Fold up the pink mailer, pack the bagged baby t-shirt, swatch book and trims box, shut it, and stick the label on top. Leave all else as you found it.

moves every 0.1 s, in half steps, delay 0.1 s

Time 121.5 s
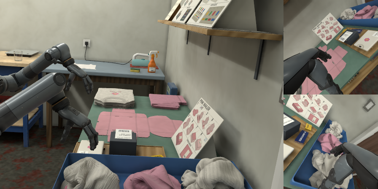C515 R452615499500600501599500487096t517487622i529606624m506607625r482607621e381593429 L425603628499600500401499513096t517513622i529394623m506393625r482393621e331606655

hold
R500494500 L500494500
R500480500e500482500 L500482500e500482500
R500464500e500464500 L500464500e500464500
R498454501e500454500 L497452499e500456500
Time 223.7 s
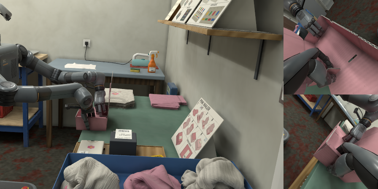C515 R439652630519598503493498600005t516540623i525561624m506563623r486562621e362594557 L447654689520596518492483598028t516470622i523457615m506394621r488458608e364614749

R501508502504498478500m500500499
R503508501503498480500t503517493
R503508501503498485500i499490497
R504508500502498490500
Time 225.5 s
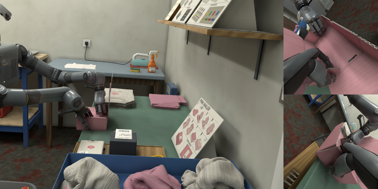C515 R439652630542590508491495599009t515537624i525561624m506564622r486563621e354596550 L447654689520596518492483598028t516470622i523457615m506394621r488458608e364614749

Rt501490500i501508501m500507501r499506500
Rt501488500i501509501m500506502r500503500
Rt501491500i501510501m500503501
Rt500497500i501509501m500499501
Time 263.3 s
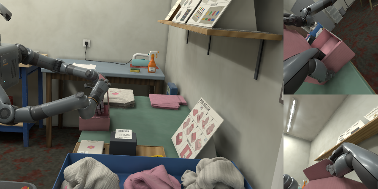C515 R455593638504505600556417502000t518540622i524555625m506552623r487549620e356625578 L443653692515599494493507600003t516459623i525439625m506438623r486438621e362599763

R511498503498502526500t499521490m500492495r500498499
R508500503499502514500
hold
R504504503
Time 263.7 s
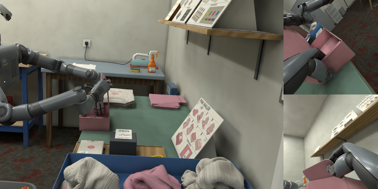C515 R456592638503507600569428503000t517539622i524554624m506551623r487549620e355622572 L443653692515599494493507600003t516459623i525439625m506438623r486438621e362599763

hold
Rt499517493i499488495m500494497
Rt499506498i500496498m500498499r500499500 L498516501
Rt500499500i500501500m500501500r500501500
Rt500499500i500501500m500501500r500501500e500510513
R502502504t499498500i500501500m500502500r500502500e499522528 Lt504474487i498519492m500504498r500501500
Rt499498500i500501500m500502500r500503500e499526537
Rt500494500i501506500m500507500r499508500e500522538 L497514499
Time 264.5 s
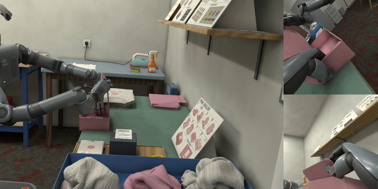C515 R456592638503507600569428503001t518538623i524557625m506553623r487550620e354625574 L443653692515599494494507600003t516458623i525439625m506438623r486438621e362599763

R503500496t500488501i501513500m500512501r499516501e499514528 L497512499
R502500487t500484501i501515499m500517501r498519501e499508514 L499508498
R502500470t500482501i502519499m500519501r498520501 L497506499
R499500451498500501500t500481500i502516500m500519500r498520500 L497502499
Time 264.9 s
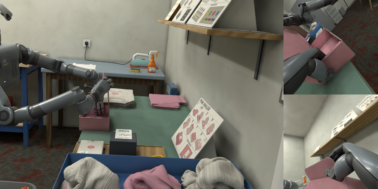C515 R457592637503507600569428503025t517526624i526569625m506566624r486566621e354628580 L443653692515599494494507600003t516458623i525439625m506438623r486438621e362599763

R490506438493502504500t500481500i501516500m500518500r499514501
R478516432486506507500t500482500i501514501m500518500r499516500 L499500498
R464532431474510511500t500485500i501515500m500517500r498518500
R451548433465514514500t500485498i501515499m500516500r498517499
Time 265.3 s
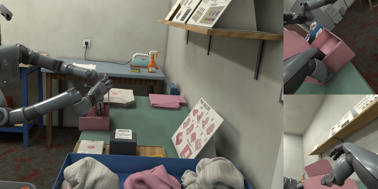C515 R454594624505513599571430505072t517502624i528591625m506591625r484588622e350628573 L443653692514599494494507600004t516458623i525439625m506438623r486438621e362599764

R446554436459516517500m500511500
R444556437457518518500r499506499 L500500500
R443558440455518517500e415456420 L503500501500502500500
R443558440455516517500r500502500e419444428 L503500501500504500500
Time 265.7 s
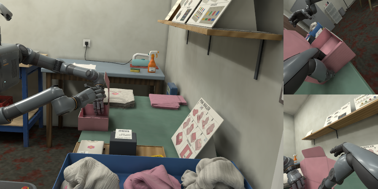C515 R443607609514543589581443515096t517488622i529606624m506607625r482605621e332624556 L443653691514599494494507600004t516458623i525439625m506438623r486438621e362599763

R445558439456516519500 L504500500500506500500
R445554439457518518500 L504500500500506500500
R442542433457518518500 L504500500
R439526431456516519500 L504500500502504499500
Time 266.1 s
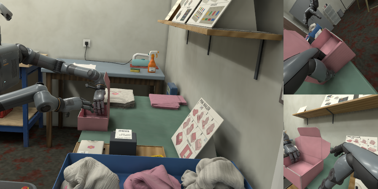C515 R431621595517572568590461519096t517487622i529606624m506607625r482607621e315611542 L444653692513599493497507600004t516458623i525439625m506438623r486438621e363599762

R436514430456516519500 L504500500502506499500
R434506426456518519500 L504500500
R436500425456518519500 L503500501499502498500t503474488r500502499
R435500424456516519500
